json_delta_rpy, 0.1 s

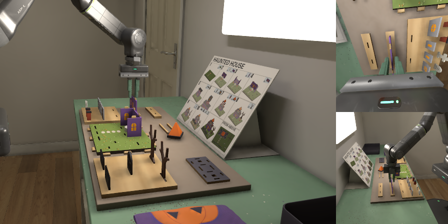R 630 81 99, 0 0 -100, -99 17 0, 16. Base. Camera 165 -1072 366, 46 85 -26, 88 -47 4

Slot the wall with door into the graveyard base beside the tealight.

{"arm": {"position": {"x": 0.3, "y": 0.0, "z": -6.9}}}
